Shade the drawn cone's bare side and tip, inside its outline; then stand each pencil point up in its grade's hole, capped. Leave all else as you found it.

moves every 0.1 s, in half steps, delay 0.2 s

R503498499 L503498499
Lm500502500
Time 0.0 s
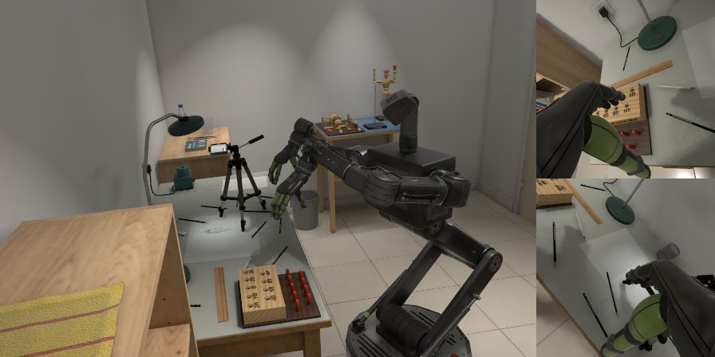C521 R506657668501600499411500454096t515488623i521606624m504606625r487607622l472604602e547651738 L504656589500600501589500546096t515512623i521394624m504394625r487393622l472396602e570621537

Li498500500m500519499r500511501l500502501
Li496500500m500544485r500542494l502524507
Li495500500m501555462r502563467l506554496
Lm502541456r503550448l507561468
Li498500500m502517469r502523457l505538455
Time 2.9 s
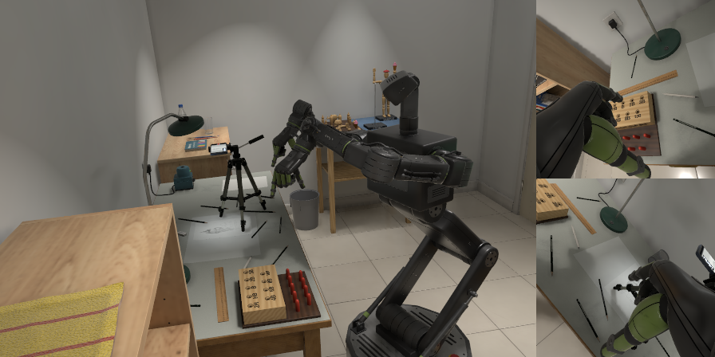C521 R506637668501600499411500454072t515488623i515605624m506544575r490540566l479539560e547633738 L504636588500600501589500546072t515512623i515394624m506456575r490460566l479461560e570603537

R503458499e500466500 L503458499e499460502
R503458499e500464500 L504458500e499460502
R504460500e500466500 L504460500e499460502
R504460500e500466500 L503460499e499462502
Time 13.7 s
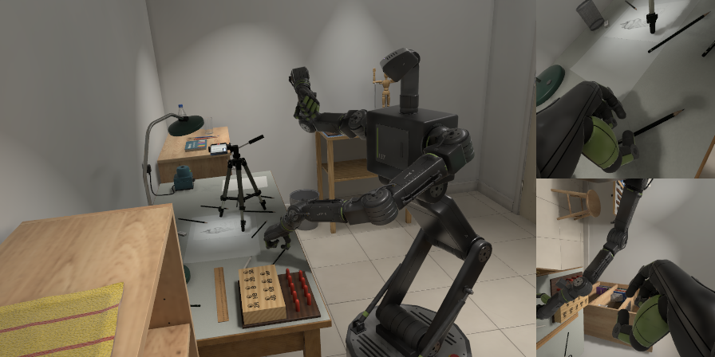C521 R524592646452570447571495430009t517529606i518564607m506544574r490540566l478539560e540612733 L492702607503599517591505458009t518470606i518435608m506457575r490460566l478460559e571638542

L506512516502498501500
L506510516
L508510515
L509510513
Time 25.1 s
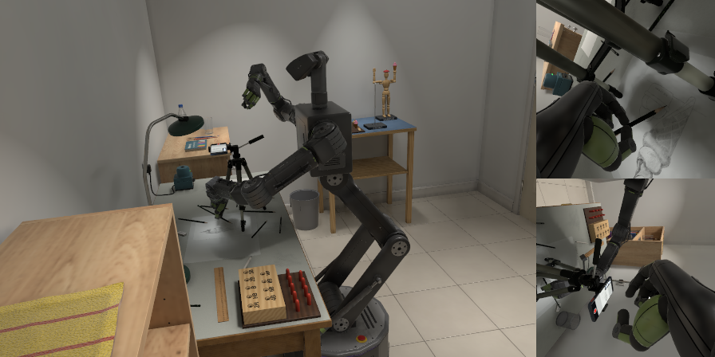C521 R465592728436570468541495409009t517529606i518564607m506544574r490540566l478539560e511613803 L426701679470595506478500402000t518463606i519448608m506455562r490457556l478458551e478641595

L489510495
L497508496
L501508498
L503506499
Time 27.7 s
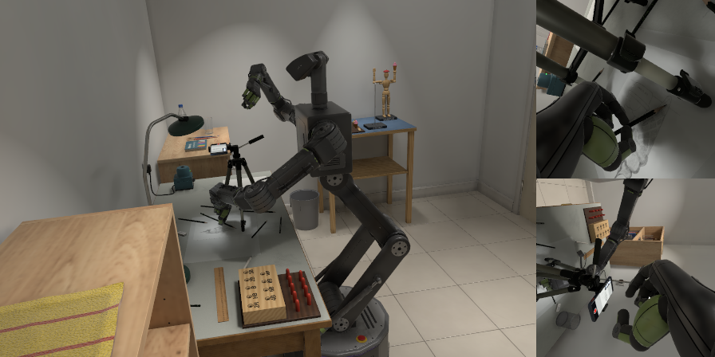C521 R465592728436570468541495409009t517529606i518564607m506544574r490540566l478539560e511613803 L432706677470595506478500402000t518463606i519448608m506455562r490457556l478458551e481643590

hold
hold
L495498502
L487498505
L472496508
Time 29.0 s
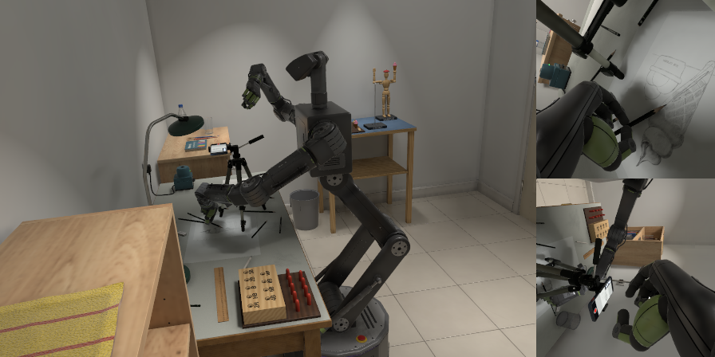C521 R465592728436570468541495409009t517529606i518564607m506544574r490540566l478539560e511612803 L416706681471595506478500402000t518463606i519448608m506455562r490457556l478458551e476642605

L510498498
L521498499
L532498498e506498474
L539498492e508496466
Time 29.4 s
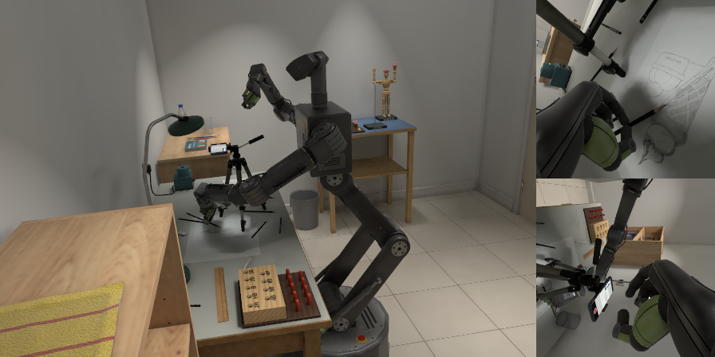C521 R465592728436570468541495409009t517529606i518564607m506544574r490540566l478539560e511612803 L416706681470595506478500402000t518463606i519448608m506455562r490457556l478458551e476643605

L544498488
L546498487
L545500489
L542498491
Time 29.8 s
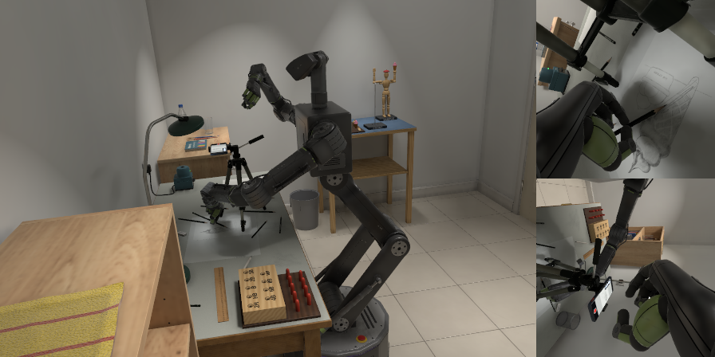C521 R465592728436570468541495409009t517529606i518564607m506544574r490540566l478539560e511613803 L425706679470595506479500402000t518463606i519448608m506455562r490457556l478458551e479642595

L534498494
L526500497
L516500499
hold
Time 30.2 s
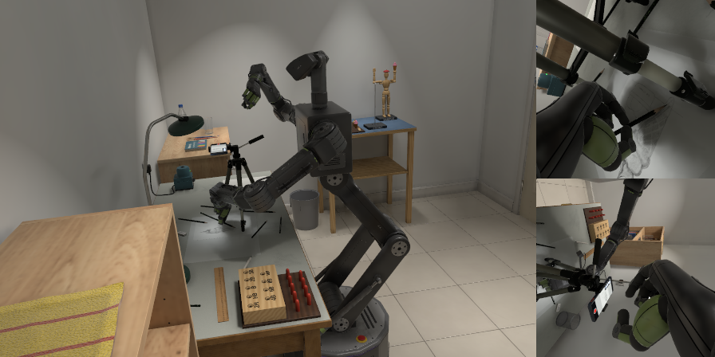C521 R465592728436570468541495409009t517529606i518564607m506544574r490540566l478539560e511613803 L433706677470595506478500402000t518463606i519448608m506455562r490457556l478458551e481643590

hold
hold
L489498499
L478496500
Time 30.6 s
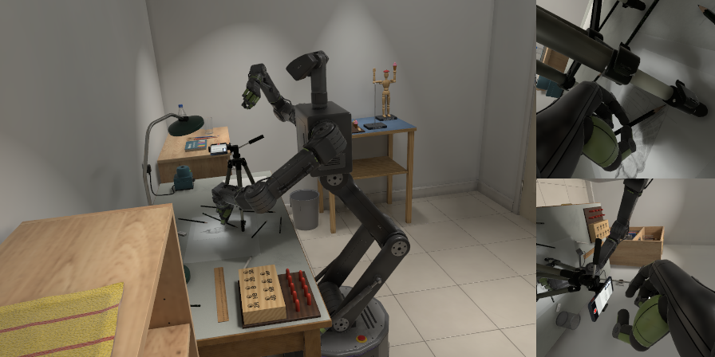C521 R465592728437570467541495409009t517529606i518564607m506544574r490540566l478539560e511613803 L434706677470595506478500402000t518463607i519448608m506455562r490457556l478458551e481643590

L470496503
L463498507i503512490
L460498510
L457498510
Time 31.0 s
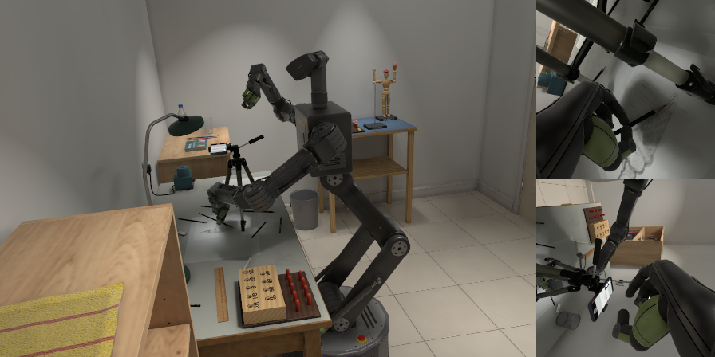C521 R465592728436570468541495409009t517529606i518564607m506544574r490540566l478539560e511613803 L428706678470595506478500402000t518463606i519448608m506455562r490457556l478458551e479643595

L460498510
L463498507
L470498503
L476496499
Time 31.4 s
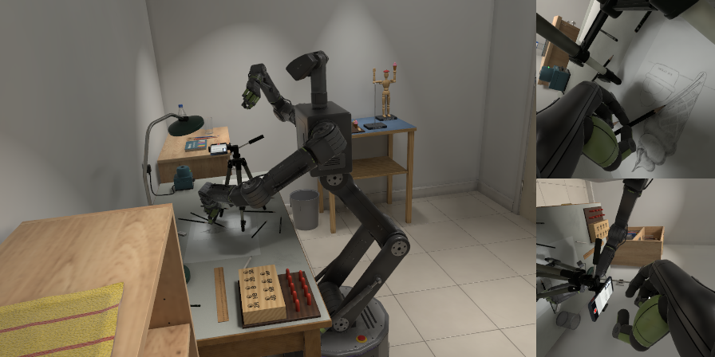C521 R465592728436570468541495409009t517529606i518564607m506544574r490540566l478539560e511613803 L419706681471595506478500402000t518463606i519448608m506455562r490457556l478458551e477643603

L487498498
hold
hold
hold
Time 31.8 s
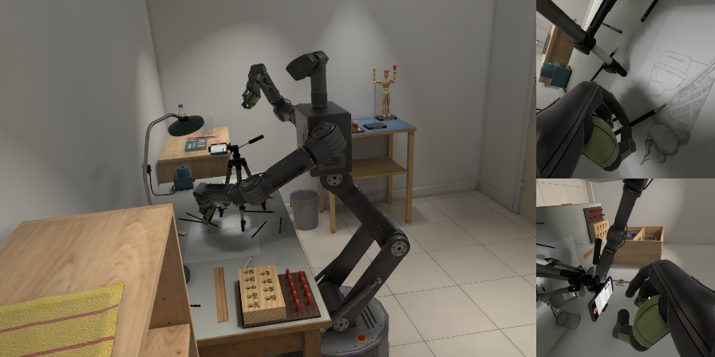C521 R465592728436570468541495409009t517529606i518564607m506544574r490540566l478539560e511613803 L415706681470595506478500402000t518463606i519448608m506455562r490457556l478458551e476642606

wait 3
L504498497
hold
L503498499
hold
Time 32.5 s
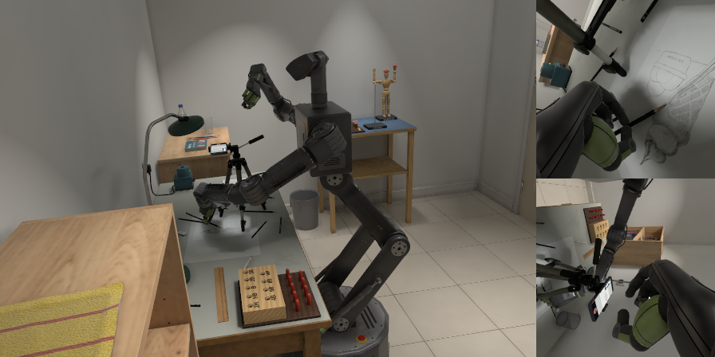C521 R465592728436570468541495409009t517529606i518564607m506544574r490540566l478539560e511613803 L415706681470595506478500402000t518463606i519448608m506455562r490457556l478458551e476642606

L504498500
L512498499e497494492
L521498499
L530496497
L539498492
L544498488
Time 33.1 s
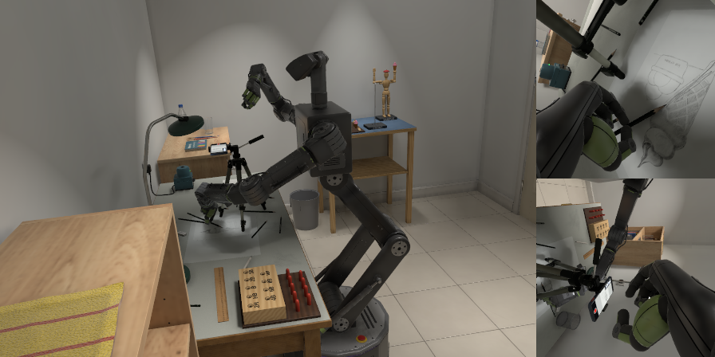C521 R465592728437570467541495409009t517529606i518564607m506544574r490540566l478539560e511613803 L417706681470595506479500402000t518463606i519448608m506455562r490457556l478458551e476642604

L546500487
L545500489
L542498491
L536498495
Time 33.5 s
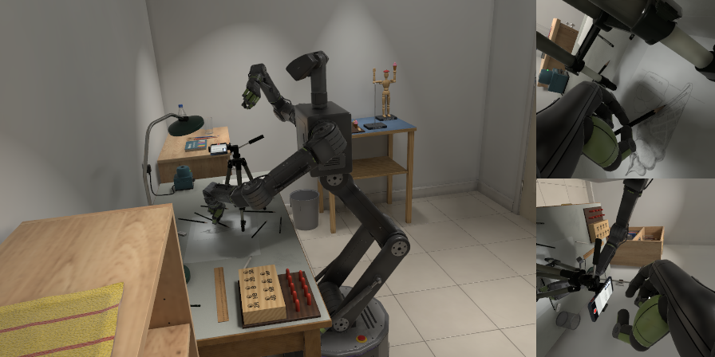C521 R465592728436570467541495409009t517529606i518564607m506544574r490540566l478539560e511613803 L427706679470595506478500402000t518463606i519448608m506455562r490457556l478458551e479642594

L528498498
L514498498
hold
hold
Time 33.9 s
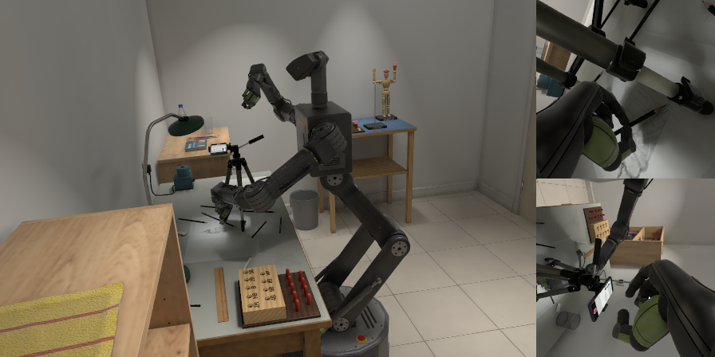C521 R465592728436570468541495409009t517529606i518564607m506544574r490540566l478539560e511613803 L434706678470595506479500402000t518463606i519448608m506455562r490457556l478458551e481643590

hold
L503498499
L496498498
L487498498
L477498502
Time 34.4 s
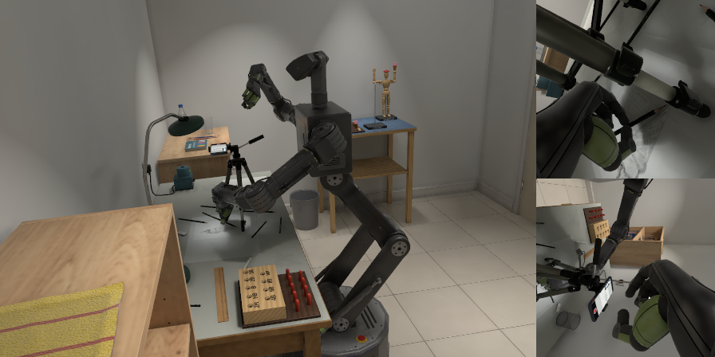C521 R465592728436570467541495409009t517529606i518564607m506544574r490540566l478539560e511613803 L434706678470595506478500402000t518463606i519448608m506455562r490457556l478458551e481643590

L467498504
L461498508
L457498510
L457498510
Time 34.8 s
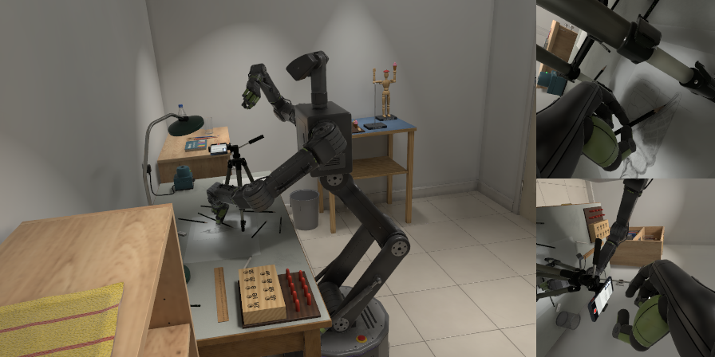C521 R465592728436570468541495409009t517529606i518564607m506544574r490540566l478539560e511613803 L427706679470595506478500402000t518463606i519448608m506455562r490457556l478458551e479643596

L459498507
L464496505e487490536
L472498502
L482498500
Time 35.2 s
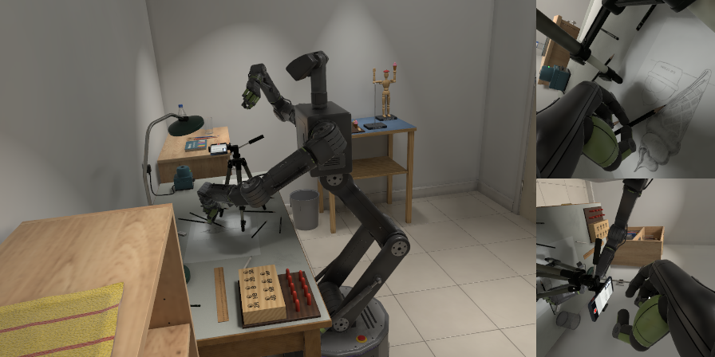C521 R465592728436570468541495409009t517529606i518564607m506544574r490540566l478539560e511613803 L418706681471595506478500402000t518463606i519448608m506455562r490457556l478458551e476642604

L494498499
hold
hold
hold
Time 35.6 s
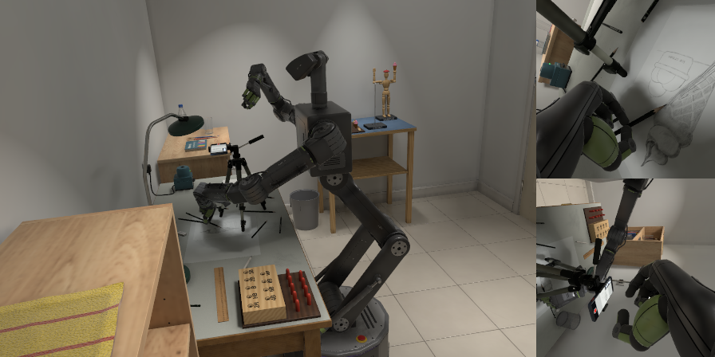C521 R465592728436570468541495409009t517529606i518564607m506544574r490540566l478539560e511613803 L415706682470595506478500402000t518463606i519448608m506455562r490457556l478458551e475641607

L512498497
L524498496
L534500494
L540498490
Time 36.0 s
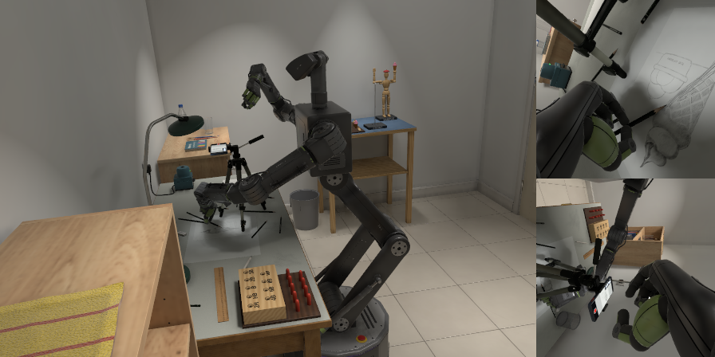C521 R465592728436570468541495409009t517529606i518564607m506544574r490540566l478539560e511613803 L417706681470595506479500402000t518463606i519448608m506455562r490457556l478458551e476642604

L544498488
L546498487
L546500487
L543500490e508496469
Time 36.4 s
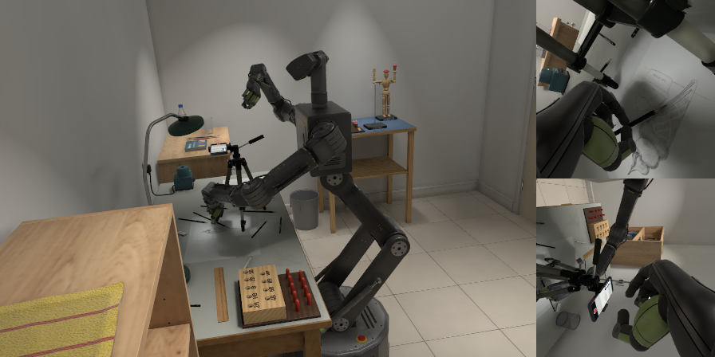C521 R465592728436570467541495409009t517529606i518564607m506544574r490540566l478539560e511613803 L425706680470595506479500402000t518463606i519448608m506455562r490457556l478458551e478642598

L536498495
L528498498
hold
hold
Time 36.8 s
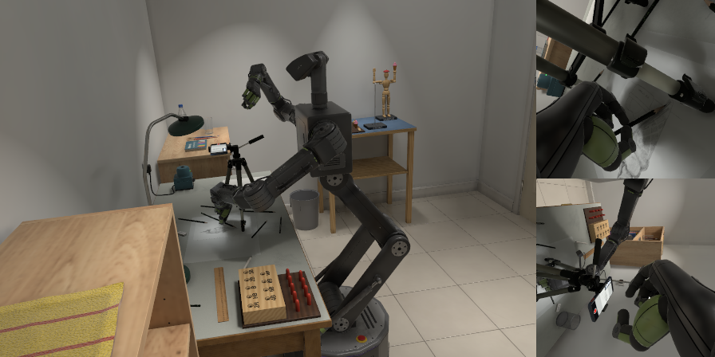C521 R465592728437570467541495409009t517529606i518564607m506544574r490540566l478539560e511613803 L433706678470595506478500402000t518463606i519448608m506455562r490457556l478458551e480642591

L503498499
hold
L499498497
L489498490
L479498483
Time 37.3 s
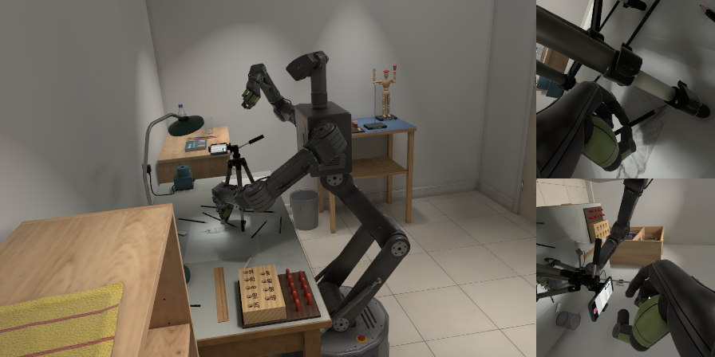C521 R465592728436570467541495409009t517529606i518564607m506544574r490540566l478539560e511613803 L434706678470595506478500402000t518463606i519448608m506455562r490457556l478458551e480642590

L473498483
L474498490
L496498498t501491496i503513489
L522498504
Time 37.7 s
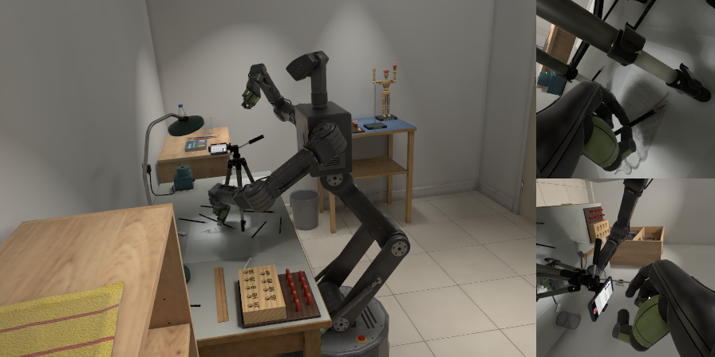C521 R465592728436570468541495409009t517529606i518564607m506544574r490540566l478539560e511613803 L430706675470595507478500402000t518463606i519448608m506455562r490457556l478458551e480642590

L534498508
L531498508
L520498505
hold
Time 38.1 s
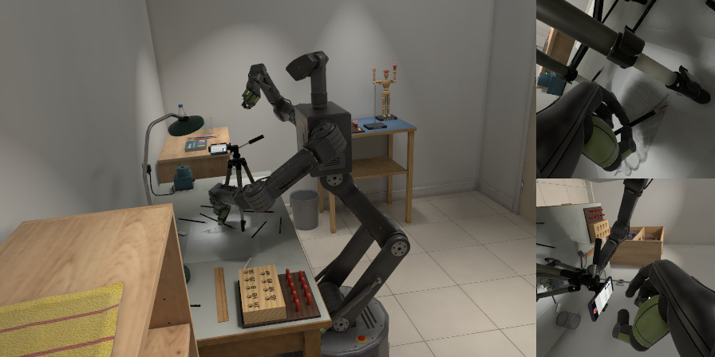C521 R465592728436570468541495409009t517529606i518564607m506544574r490540566l478539560e511613803 L432706676470595506478500402000t518463606i519448608m506455562r490457556l478458551e481642590

hold
hold
L489498495
L475498492
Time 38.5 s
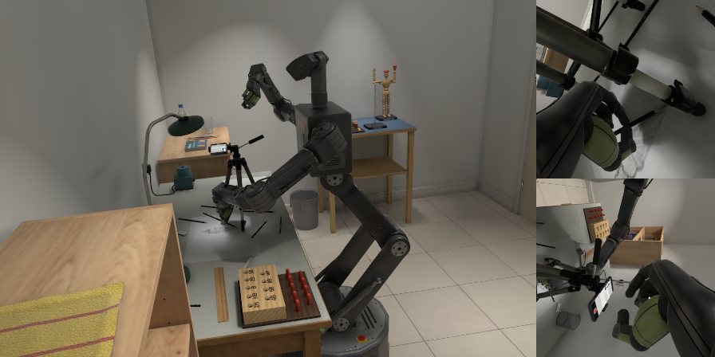C521 R465592728437570468541495409009t517529606i518564607m506544574r490540566l478539560e511613803 L435706677470595506478500402000t518463606i519448608m506455562r490457556l478458551e481642589

L469498492
L473498491
L496498498e496494503
L522498504e499494493
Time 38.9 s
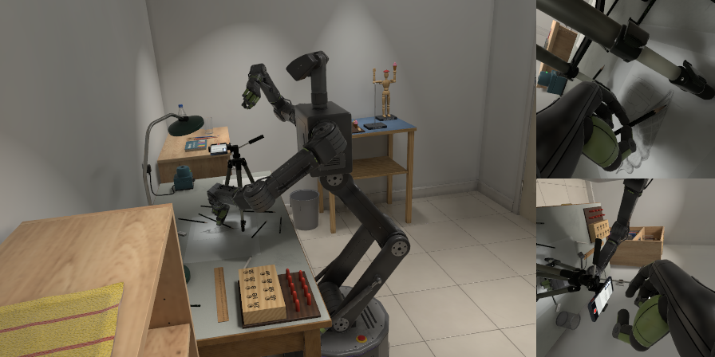C521 R465592728436570468541495409009t517529606i518564607m506544574r490540566l478539560e511613803 L429706676470595506478500402000t518463606i519448608m506455562r490457556l478458551e480642592

L533498509
L531498510
L519498507
hold
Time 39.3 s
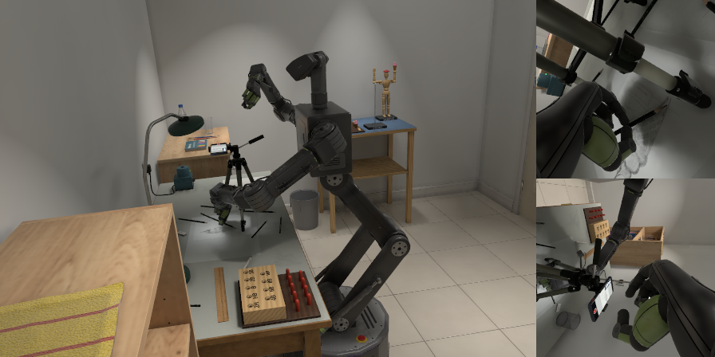C521 R465592728436570468541495409009t517529606i518564607m506544574r490540566l478539560e511613803 L434706677470595506478500402000t518463606i519448608m506455562r490457556l478458551e480642590

hold
L488498492
L477498487
L470498488
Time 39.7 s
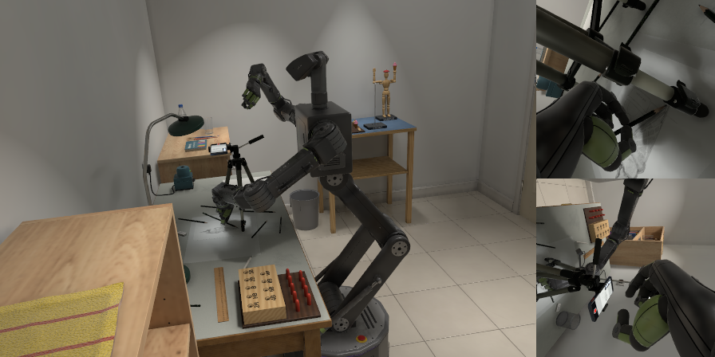C521 R465592728436570468541495409009t517529606i518564607m506544574r490540566l478539560e511613803 L434706678470595506478500402000t518463606i519448608m506455562r490457556l478458551e480642590

L473498491
L496498498
L522498506
L533498509
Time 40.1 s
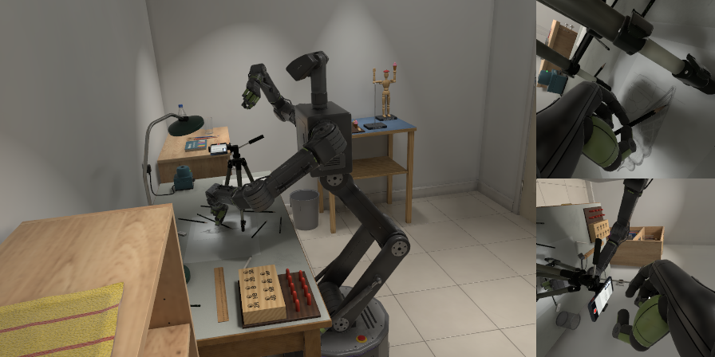C521 R465592728436570468541495409009t517529606i518564607m506544574r490540566l478539560e511613803 L429706676470595507478500402000t518463606i519448608m506455562r490457556l478458551e480642592

L531498508
L519498507
hold
hold
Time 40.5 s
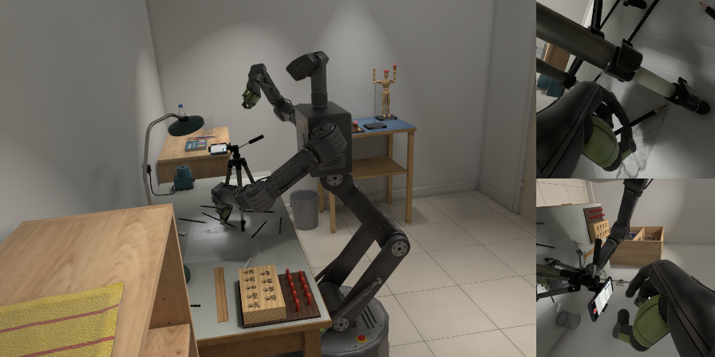C521 R465592728436570468541495409009t517529606i518564607m506544574r490540566l478539560e511613803 L434706678470595506478500402000t518463606i519448608m506455562r490457556l478458551e481642590

hold
L492498498
L481498498
L471498501
L464498505
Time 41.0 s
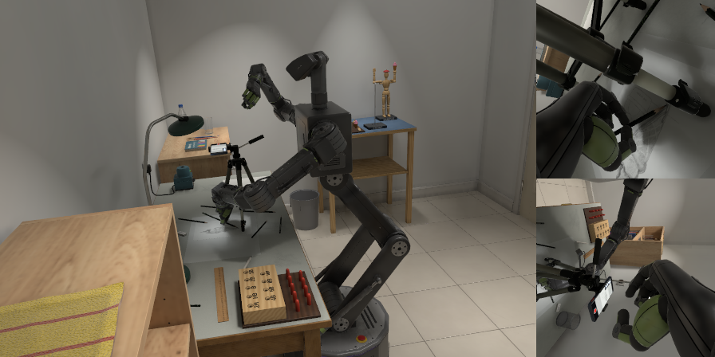C521 R465592728436570468541495409009t517529606i518564607m506544574r490540566l478539560e511613803 L433706678470595506478500402000t518463606i519448608m506455562r490457556l478458551e480642591

L458498509
L457498510e483492541
L458496509
L462496506
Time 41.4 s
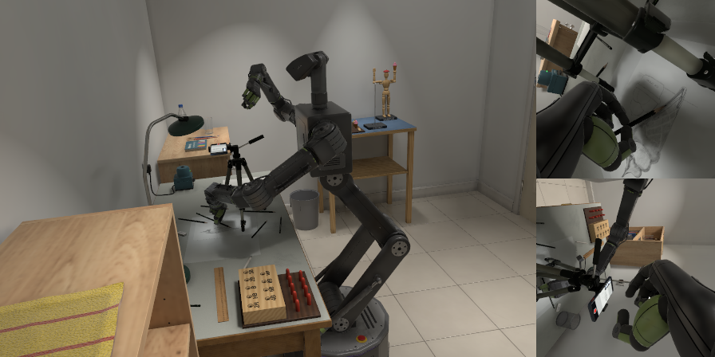C521 R465592728436570468541495409009t517529606i518564607m506544574r490540566l478539560e511613803 L426706679471595506478500402000t518463606i519448608m506455562r490457556l478458551e478642596

L470498503
L477498502
L487498498
hold
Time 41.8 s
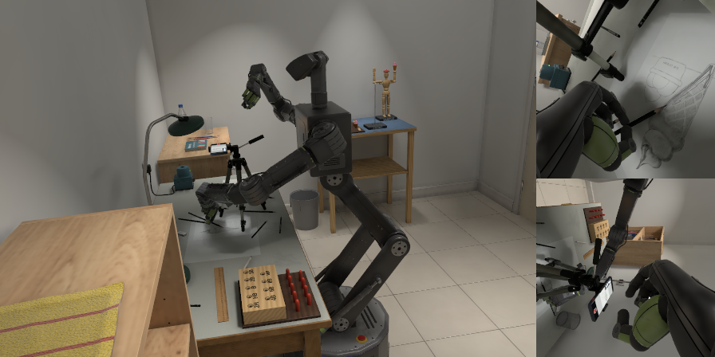C521 R465592728436570468541495409009t517529606i518564607m506544574r490540566l478539560e511613803 L416706681470595506478500402000t518463606i519448608m506455562r490457556l478458551e475641606

hold
L503498499
L504498500
L512498499
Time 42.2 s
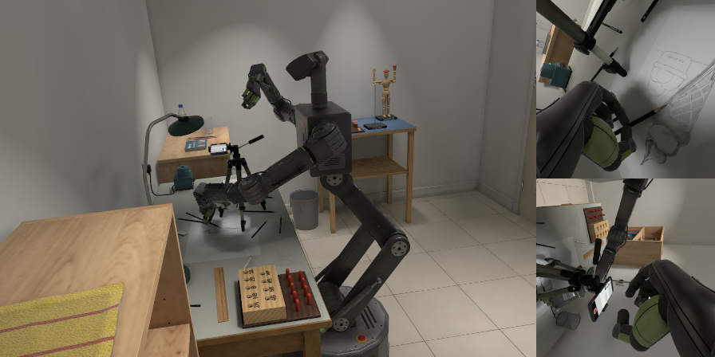C521 R465592728436570468541495409009t517529606i518564607m506544574r490540566l478539560e511613803 L415706681470595506478500402000t518463606i519448608m506455562r490457556l478458551e475641606

L522498495
L534498494
L541498493
L545498489
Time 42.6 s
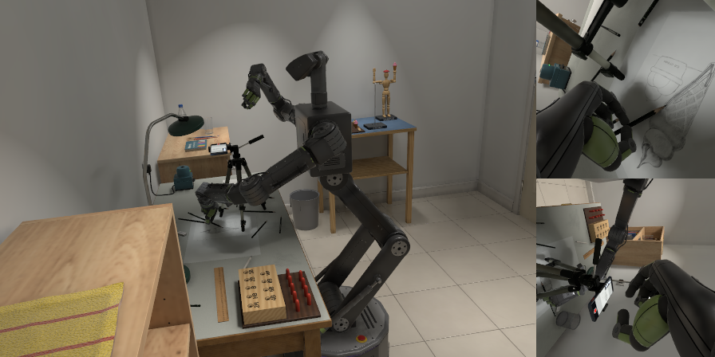C521 R465592728436570467541495409009t517529606i518564607m506544574r490540566l478539560e511613803 L419706681470595506478500402000t518463606i519448608m506455562r490457556l478458551e476642602

L546498487
L544498488e510494465
L540498490
L534498494
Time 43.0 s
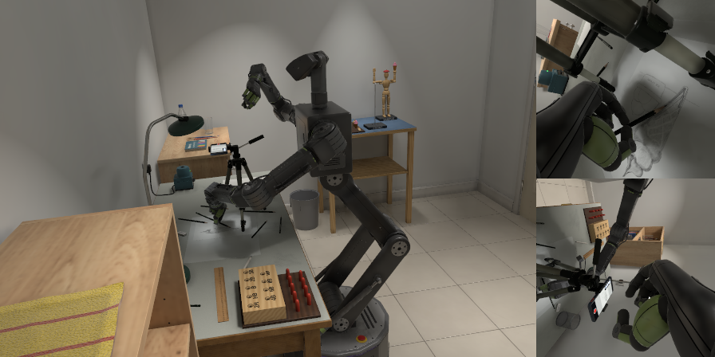C521 R465592728436570467541495409009t517529606i518564607m506544574r490540566l478539560e511613803 L429706678470595506478500402000t518463606i519448608m506455562r490457556l478458551e479642593

L528500498
hold
L505498498
hold
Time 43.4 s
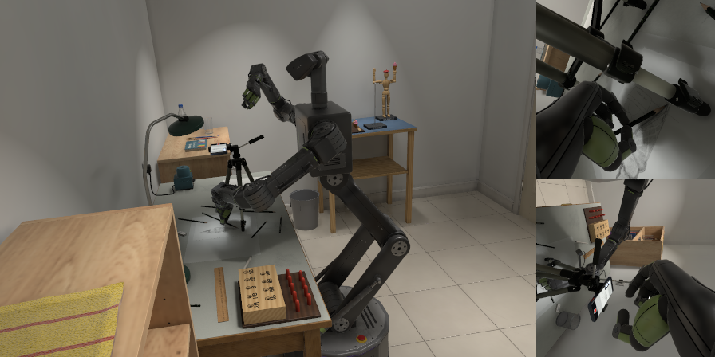C521 R465592728436570467541495409009t517529606i518564607m506544574r490540566l478539560e511613803 L434706678470595506478500402000t518463606i519448608m506455562r490457556l478458551e480641590

hold
L492498498
L481498498
L471498501
L464498505
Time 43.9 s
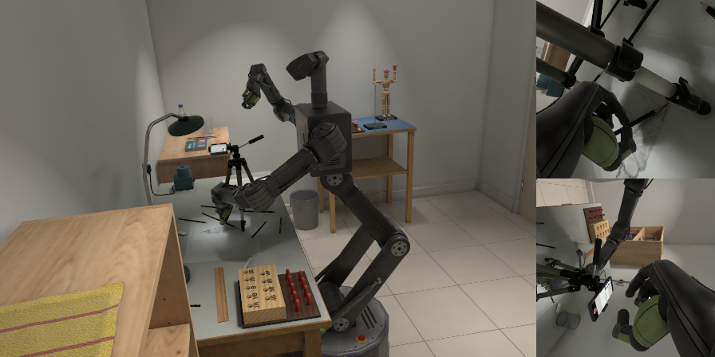C521 R465592728436570468541495409009t517529606i518564607m506544574r490540566l478539560e511613803 L433706678470595506478500402000t518463606i519448608m506455562r490457556l478458551e480641590

L460498510
L457496510
L460496510
L463498507
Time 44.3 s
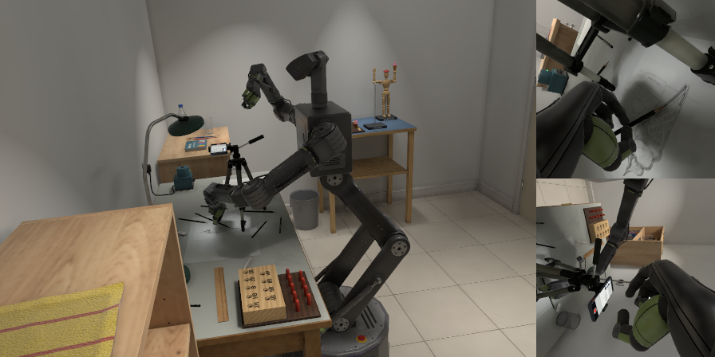C521 R465592728436570468541495409009t517529606i518564607m506544574r490540566l478539560e511613803 L423706680471595506478500402000t518463606i519448608m506455562r490457556l478458551e477642598

L470498503
L477498502
L487498498
hold
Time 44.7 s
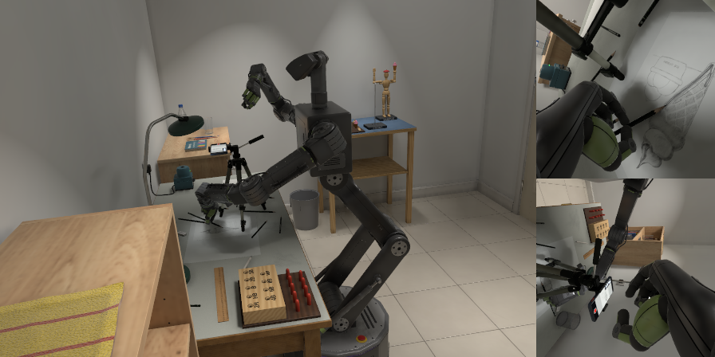C521 R465592728436570468541495409009t517529606i518564607m506544574r490540566l478539560e511613803 L416706681471595506478500402000t518463606i519448608m506455562r490457556l478458551e476642605

hold
hold
L512498499
L523498498
L534498494e506496469
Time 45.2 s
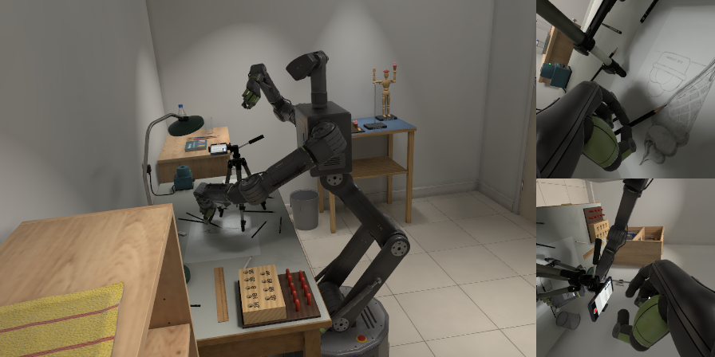C521 R465592728436570468541495409009t517529606i518564607m506544574r490540566l478539560e511613803 L416706681470595506478500402000t518463606i519448608m506455562r490457556l478458551e476642605

L540498490
L544498488
L546500487
L544498488
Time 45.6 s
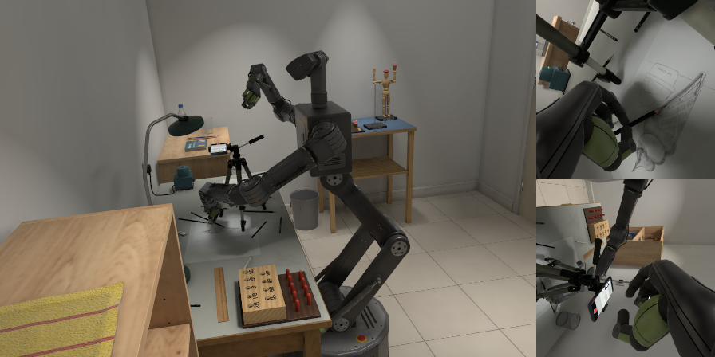C521 R465592728436570467541495409009t517529606i518564607m506544574r490540566l478539560e511613803 L423706680470595506478500402000t518463606i519448608m506455562r490457556l478458551e478641597

L542498491
L536498495
L526498497
L505498498
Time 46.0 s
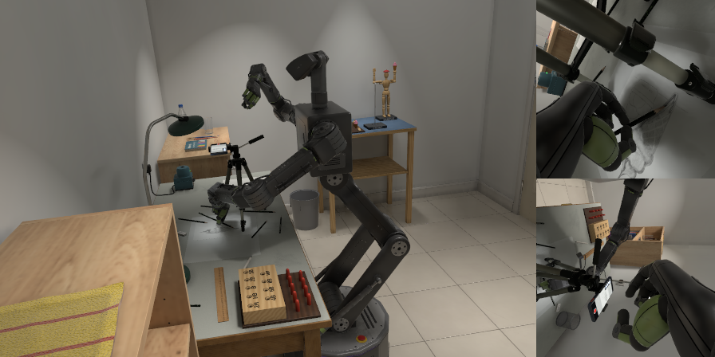C521 R465592728436570467541495409009t517529606i518564607m506544574r490540566l478539560e511613803 L432706678470595506478500402000t518463606i519448608m506455562r490457556l478458551e480641591

L485498499
L470498503
L462498504
L459498507
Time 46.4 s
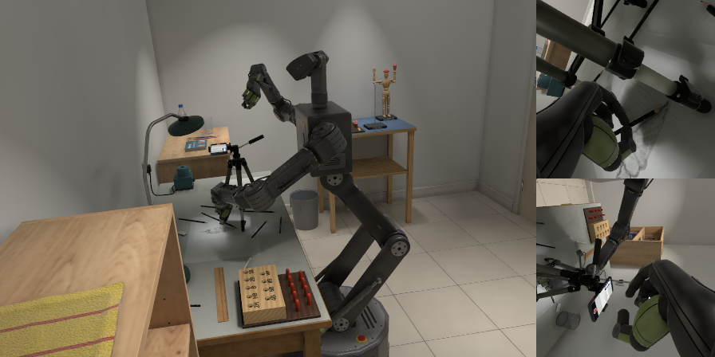C521 R465592728436570468541495409009t517529606i518564607m506544574r490540566l478539560e511613803 L431706678470595506478500402000t518463606i519448608m506455562r490457556l478458551e479642592

L459498511
L460498510e484494539
L462496506
L470496503
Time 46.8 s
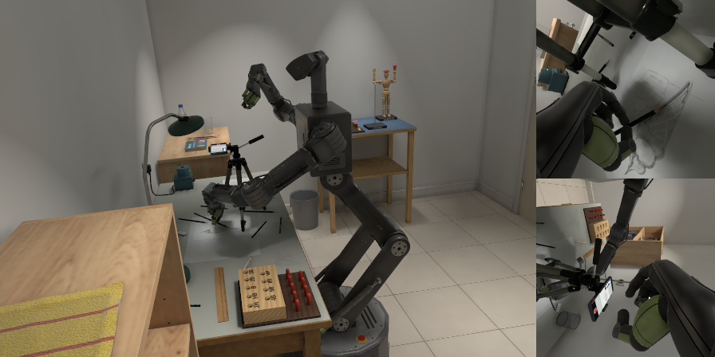C521 R465592728436570468541495409009t517529606i518564607m506544574r490540566l478539560e511613803 L422706680471595507478500402000t518463606i519448608m506455562r490457556l478458551e477641600

L479498503
L489498499
hold
L501498498
